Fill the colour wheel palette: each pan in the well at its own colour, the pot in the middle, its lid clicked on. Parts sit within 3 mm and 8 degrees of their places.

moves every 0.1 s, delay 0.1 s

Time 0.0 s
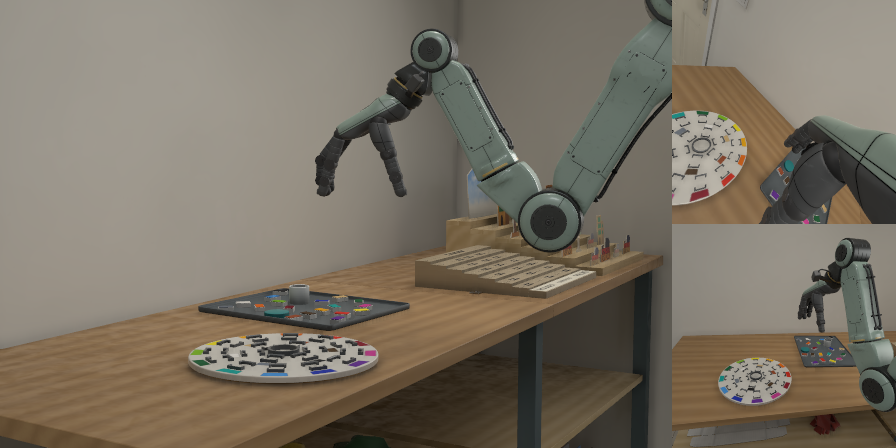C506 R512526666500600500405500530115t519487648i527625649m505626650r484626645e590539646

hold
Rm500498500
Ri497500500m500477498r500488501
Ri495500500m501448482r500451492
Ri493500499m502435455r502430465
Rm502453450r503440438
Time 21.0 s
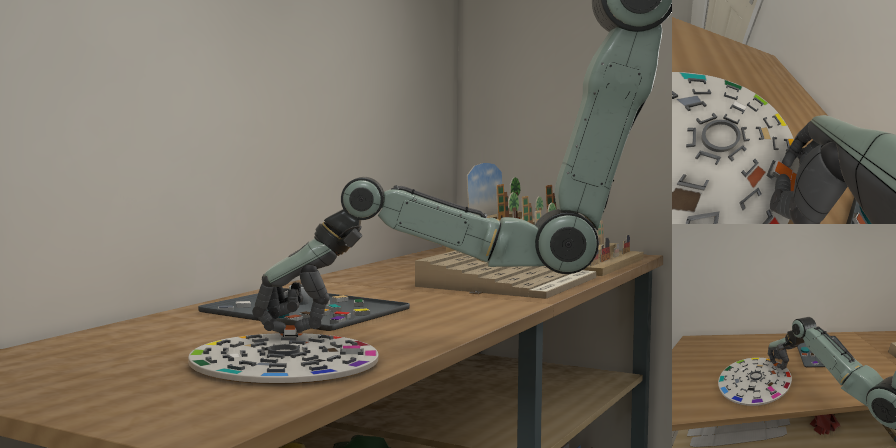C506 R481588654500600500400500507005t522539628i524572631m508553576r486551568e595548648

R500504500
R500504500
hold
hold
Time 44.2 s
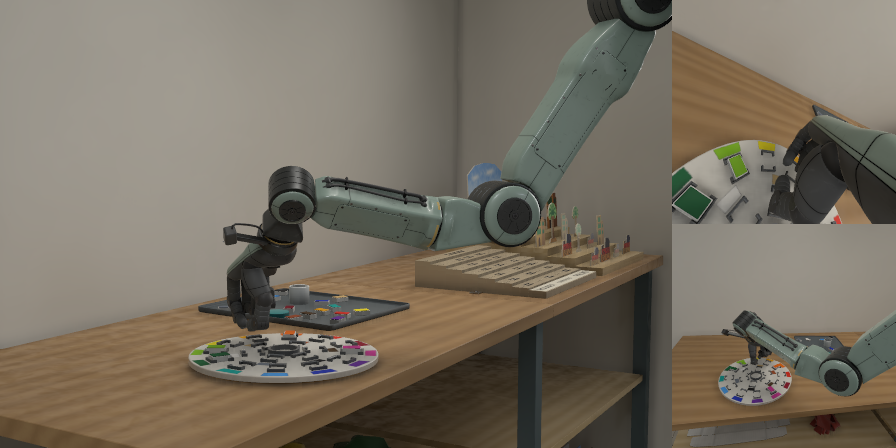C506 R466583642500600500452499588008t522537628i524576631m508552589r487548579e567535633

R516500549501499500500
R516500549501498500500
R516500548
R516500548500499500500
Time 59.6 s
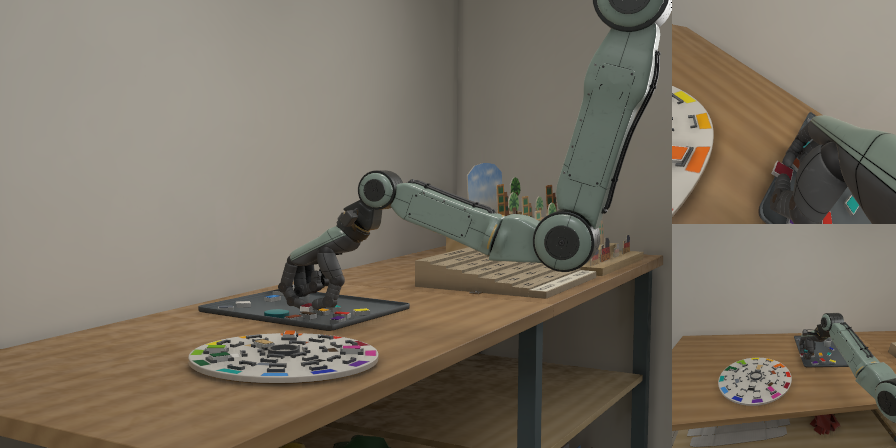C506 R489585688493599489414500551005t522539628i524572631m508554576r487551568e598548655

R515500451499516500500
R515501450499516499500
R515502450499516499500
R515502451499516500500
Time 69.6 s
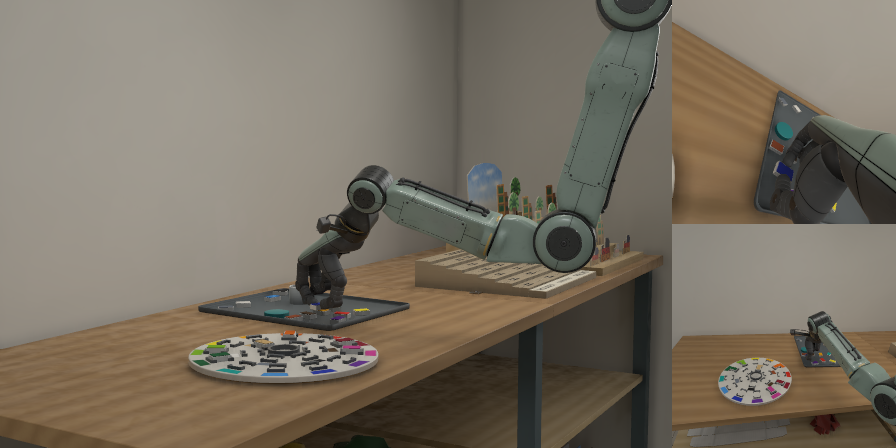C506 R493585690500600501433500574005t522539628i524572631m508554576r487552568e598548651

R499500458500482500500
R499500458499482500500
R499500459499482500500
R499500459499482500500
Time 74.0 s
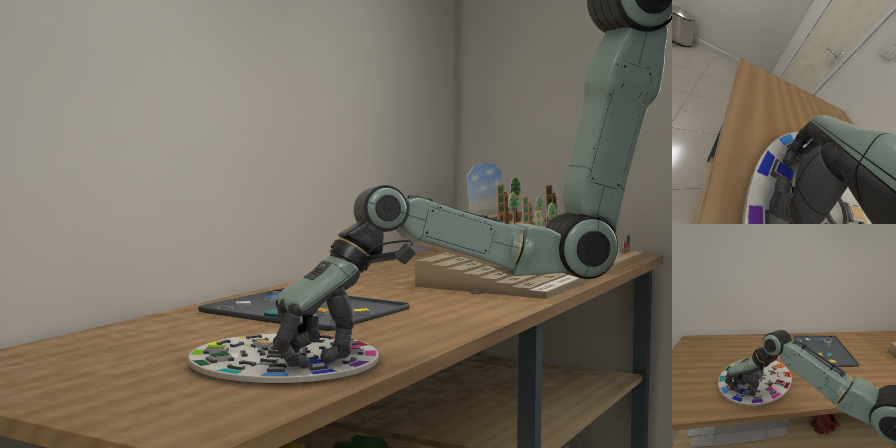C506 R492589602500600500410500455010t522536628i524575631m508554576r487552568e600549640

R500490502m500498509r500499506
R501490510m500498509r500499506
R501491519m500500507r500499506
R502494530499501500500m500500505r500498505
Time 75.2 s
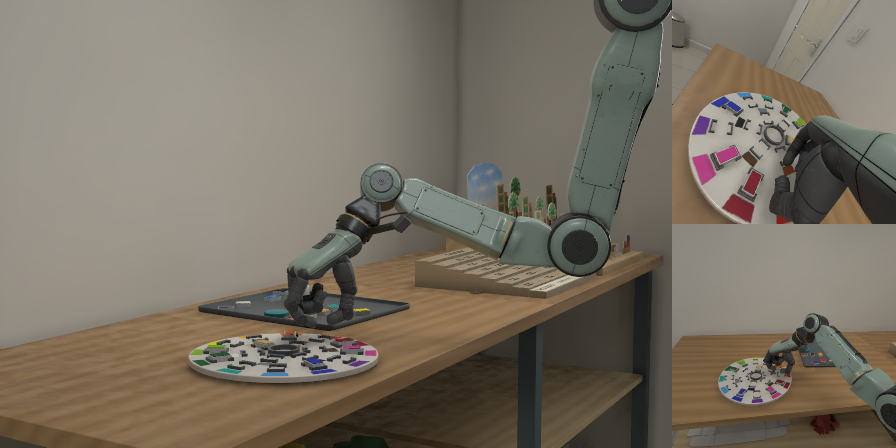C506 R495583649501600495409499459008t522537629i524576631m508552589r487548580e601549650

R503501552499501499500
R503501552
R503501551500501498500
R502501551499501498500
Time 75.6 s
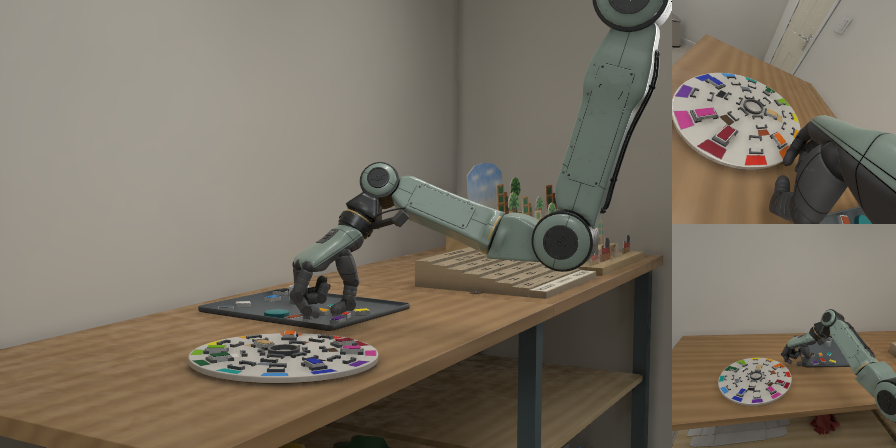C506 R496583669501600494408499460008t522537629i524576631m508552589r487548580e598548655

R502502551499501499500
R503502552499502499500
R503502551
R503502551500501499500
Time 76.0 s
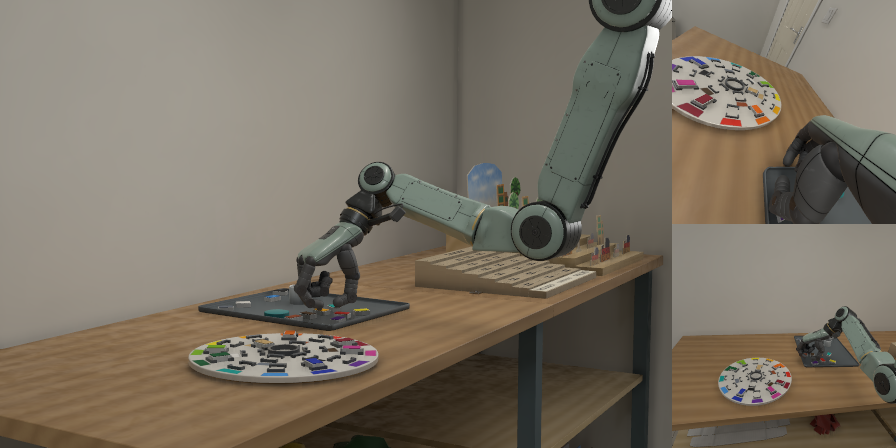C506 R497584692503600491408499462008t522537629i524576631m508552589r487548580e592545665

R503503551499501499500
R503503550
R503503548499501500500
R502503541499502500500
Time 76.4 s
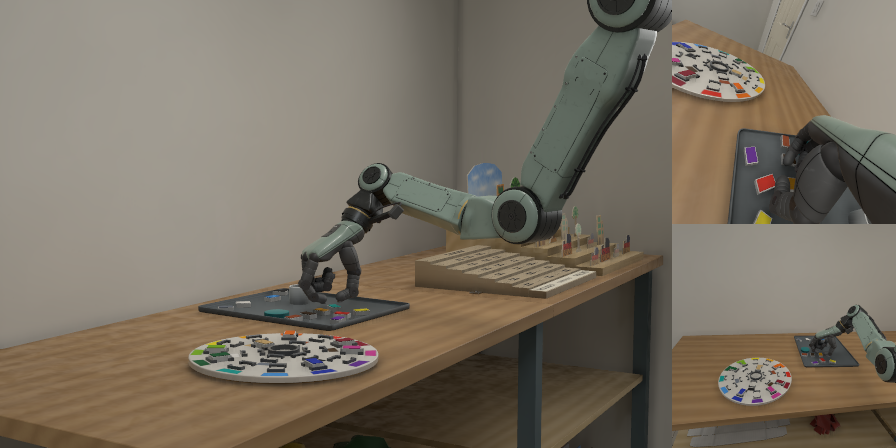C506 R498586715504599489407499463008t522537629i524576631m508552589r487548580e585539677

R502503533
R501503524
R501503516501500499500
R501502508
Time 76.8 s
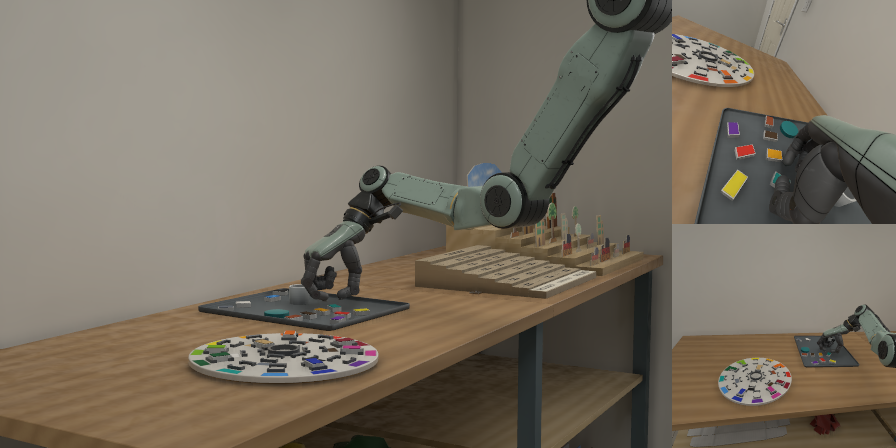C506 R499587728504599488407499464008t522537629i524576631m508552589r487548580e582533687

hold
hold
hold
R499505500
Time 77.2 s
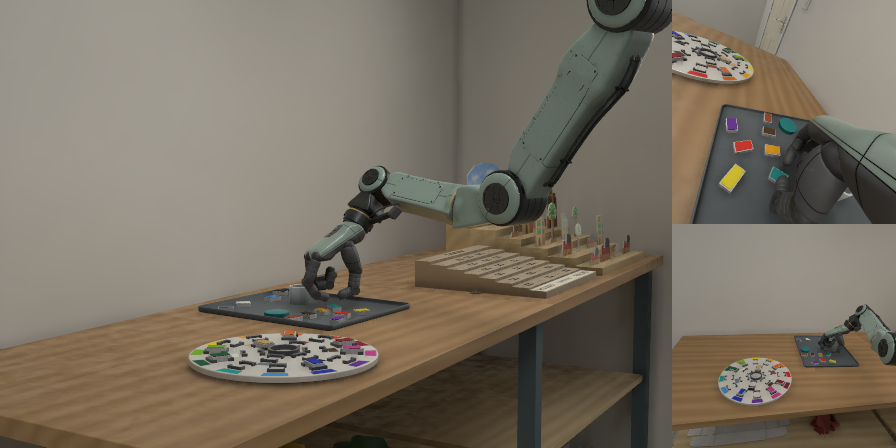C506 R499587729505599488407500464008t522537629i524576631m508552589r487548580e581532689

R499509500
R500509500
R500508500
R500507500
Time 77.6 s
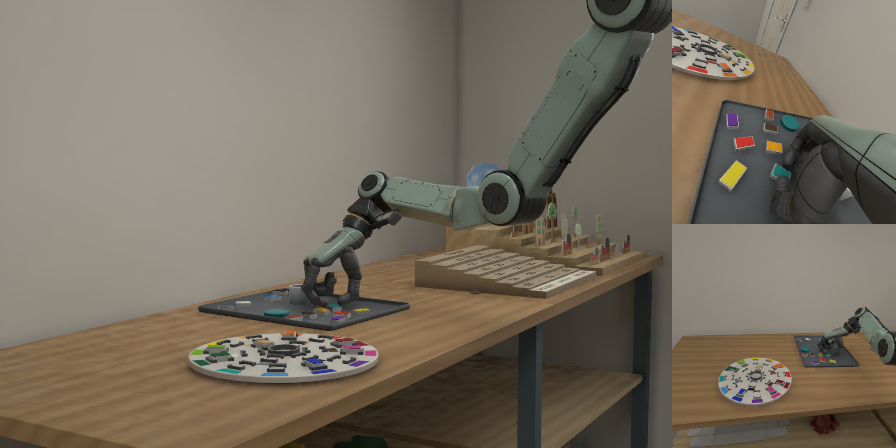C506 R499591729505599488407500464008t522537629i524576631m508552589r487548580e581532689

R500504500
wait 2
R500500500
hold
Rt500501500i500498500
Rt500504500i500495500
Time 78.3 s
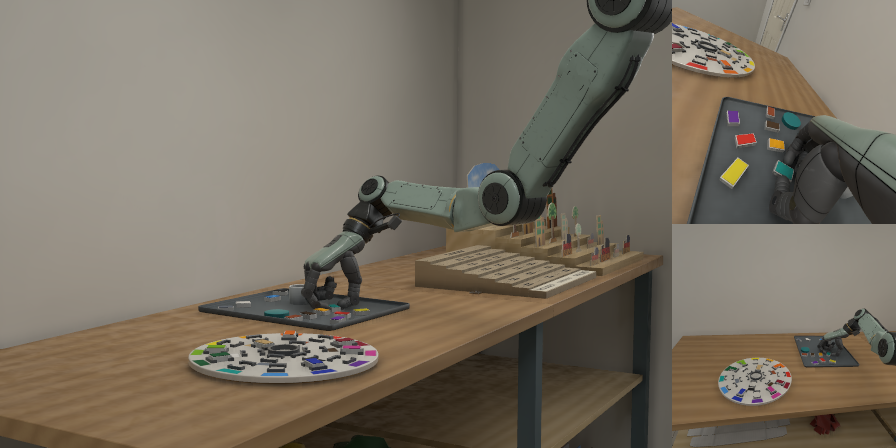C506 R499593729505599488407500464008t522537629i524576631m508552589r487548580e581532689

hold
Rt500499500i500499500
Rt501501498i501498498m500500499r500500499
Rt501503497i501496497m500500496r500500496
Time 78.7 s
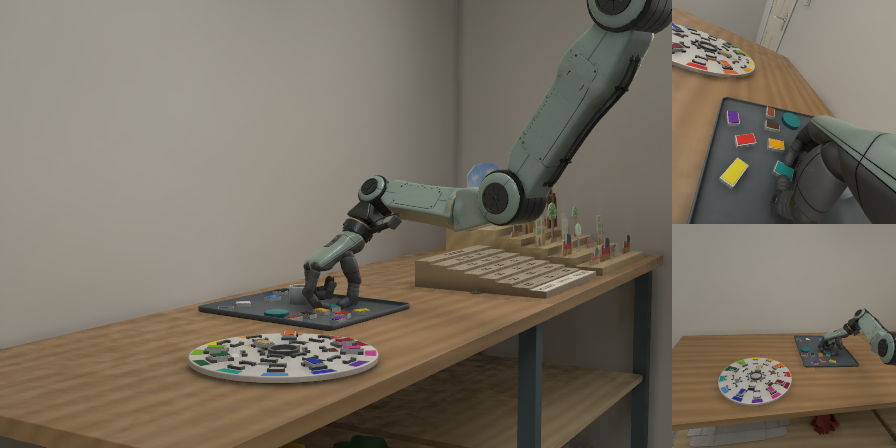C506 R499592729505599488407500464005t522538629i524573631m508552589r487548580e581532689

Rt501506497i501495497
R500498500t500505498m500500496r500500496
R500496500i500495498m500500496r500500497
R500494500t500505499m500500496r500500497
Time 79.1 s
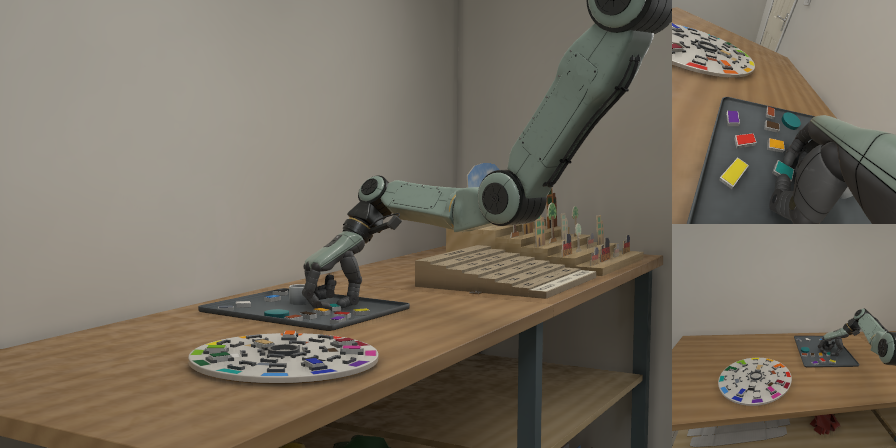C506 R499592729505599488407500464005t522539628i524572630m508552585r487548576e581532689

R500492499i501495498m500500496r500500497
R498490491500502500500m500500496r500501497
R495491481499504500500
R492493469499507500500i501494498m500500497r500501497
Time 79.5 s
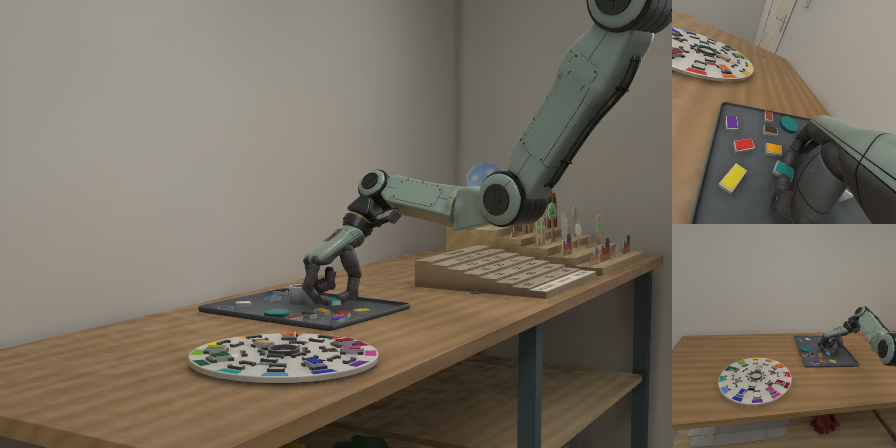C506 R498588727504599488406500466004t522539628i524573630m508552579r487549571e582534686

R489494461500509500500
R488496455500510500500m500501498r500501498
R487497451500510500500
R487498449500511500500m500502499r500502499
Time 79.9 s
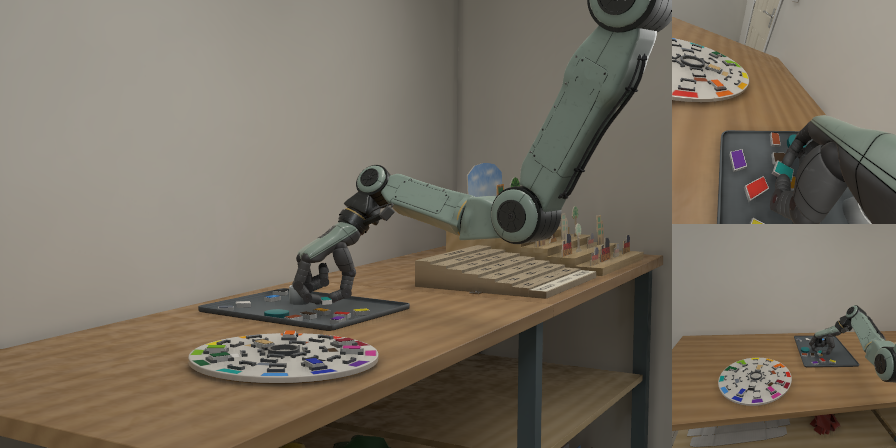C506 R494586712503599488403500478005t522539628i524572631m508553577r487550569e586540675

R487498449500511500500
R487498449499511501500
R486498449499511501500
R487499449500511500500
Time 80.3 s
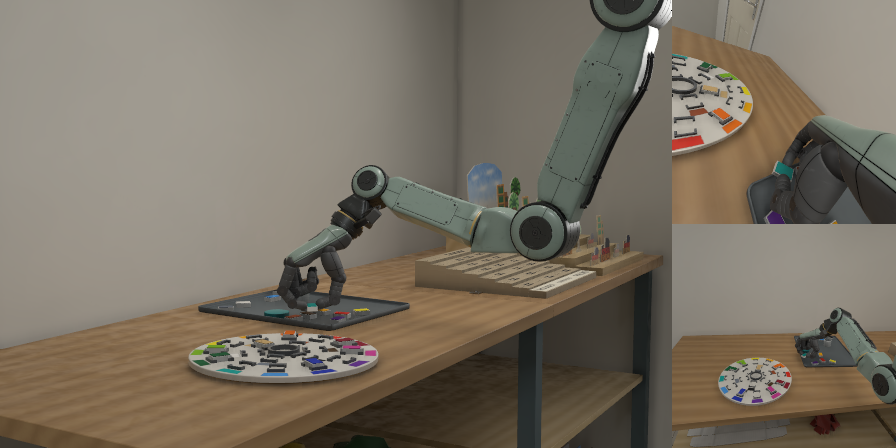C506 R488585689501599487400500494005t522539628i524572631m508554576r487552568e591545662

R487499450500511500500
R486500450499511501500
R486500449499511500500
R487500449500511500500
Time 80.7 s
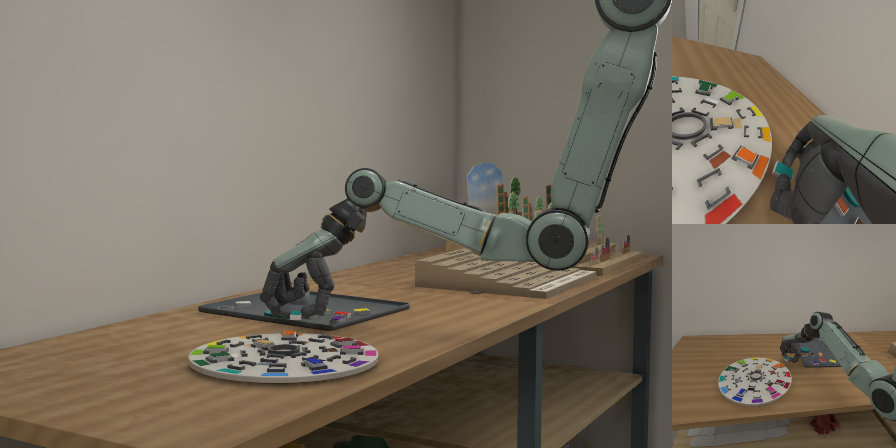C506 R482585666498599487401500512006t522539628i524572631m508555576r487552568e595547653

R487500449500512501500
R487500449500512501500
R486500450499511500500
R486501450499511500500
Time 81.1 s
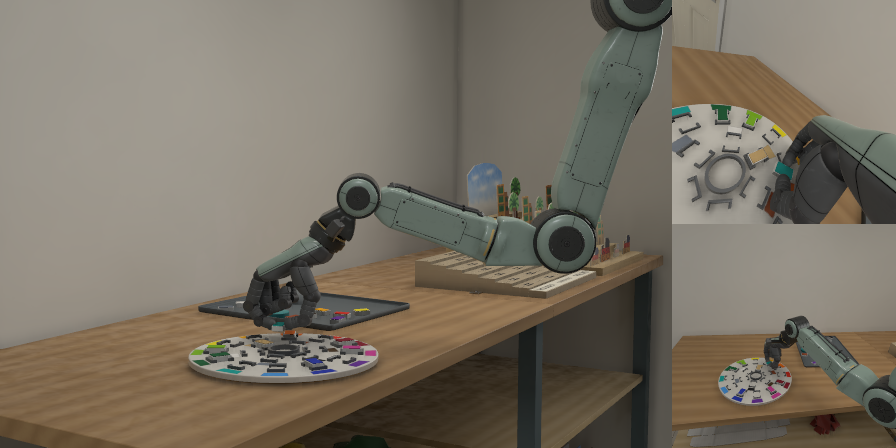C506 R476585643496599488404500529006t522539628i524572631m508555576r487552568e593547646

R487501450499511500500
R487501450500511500500
R487502452500510500500
R489502459500509500500
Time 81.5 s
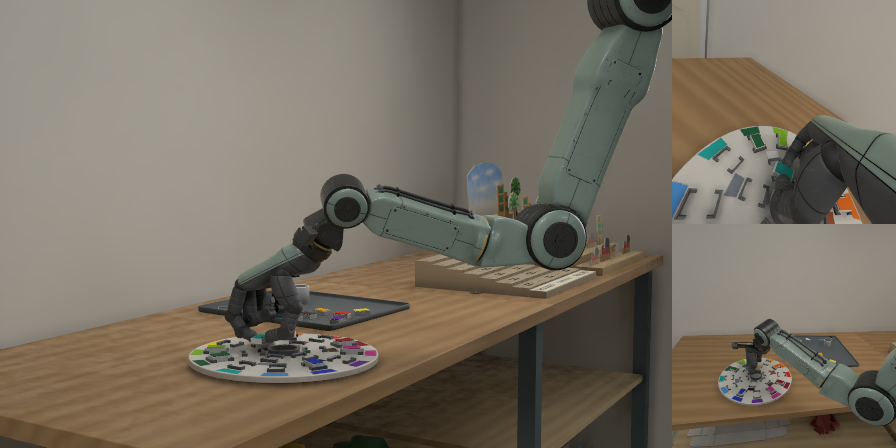C506 R471585621494599489411500545006t522539628i524572631m508555576r487552568e585544637

R491502467500507500500
R494502476499505500500
R496502484499503500500
R498501492500502501500
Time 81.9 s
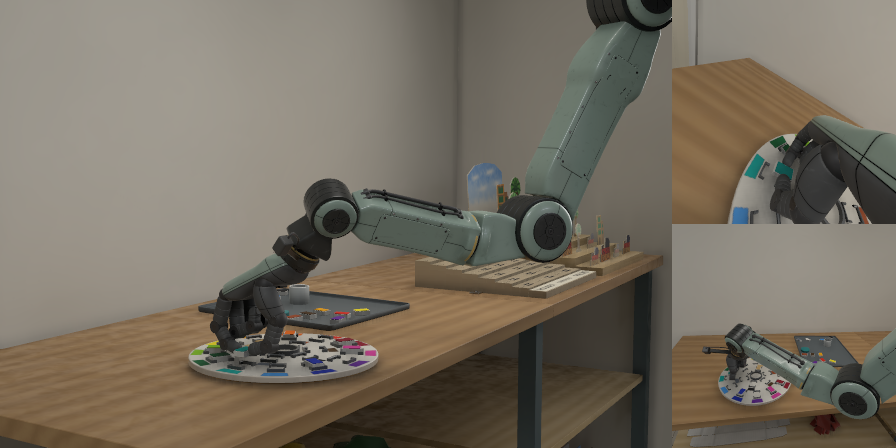C506 R467586606493599489417500555006t522539628i524572631m508555576r487552568e578540629

R500501498
hold
hold
R500502500
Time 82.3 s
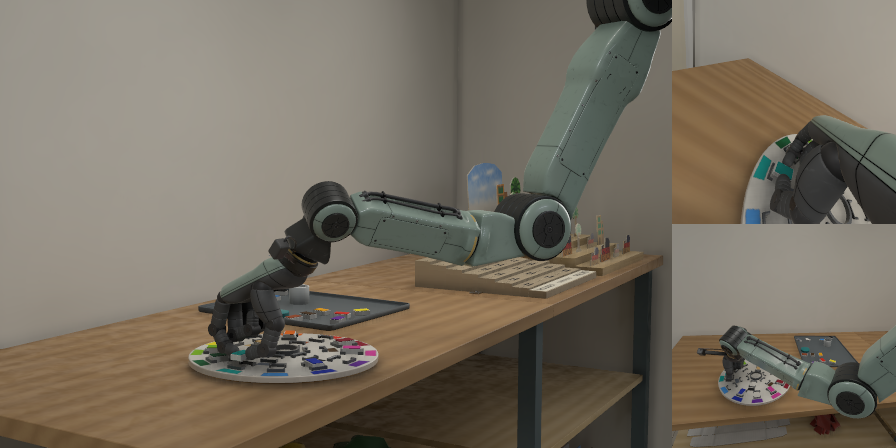C506 R466587604492599490418499557006t522539628i524572631m508555576r487552568e578540628

R500504500500499500500
R501504500
R501504500
R500504500
